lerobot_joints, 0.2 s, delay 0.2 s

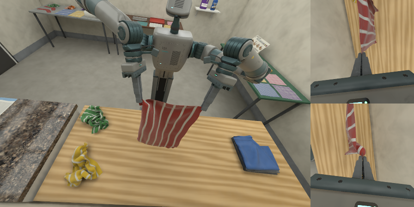R joints 140 32 -127 98 -61 59 155, 671 -166 1352, 37 17 -91, 91 -25 32, 3. L joints 101 32 -67 97 86 -100 -28, 673 138 1350, 37 -15 -92, -93 1 -37, 2. Torso joints 830. Base. Camera 1011 -113 1752, -63 4 -77, -6 99 11
{"right_j1.pos": 140.1, "right_j2.pos": 32.0, "right_j3.pos": -127.5, "right_j4.pos": 97.7, "right_j5.pos": -60.9, "right_j6.pos": 59.0, "right_j7.pos": 155.1, "right_grip.pos": 2, "left_j1.pos": 100.9, "left_j2.pos": 32.3, "left_j3.pos": -66.8, "left_j4.pos": 96.8, "left_j5.pos": 86.2, "left_j6.pos": -100.5, "left_j7.pos": -27.9, "left_grip.pos": 1, "t1.pos": 829.8, "forward.pos": 0.0, "left.pos": 0.0, "turn_left.pos": 0.0}

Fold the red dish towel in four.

{"right_j1.pos": 140.3, "right_j2.pos": 33.3, "right_j3.pos": -127.7, "right_j4.pos": 97.9, "right_j5.pos": -61.1, "right_j6.pos": 59.4, "right_j7.pos": 154.1, "right_grip.pos": 5, "left_j1.pos": 101.0, "left_j2.pos": 32.7, "left_j3.pos": -66.9, "left_j4.pos": 96.8, "left_j5.pos": 86.4, "left_j6.pos": -100.9, "left_j7.pos": -28.5, "left_grip.pos": 0, "t1.pos": 829.9, "forward.pos": -0.1, "left.pos": 0.0, "turn_left.pos": 0.0}
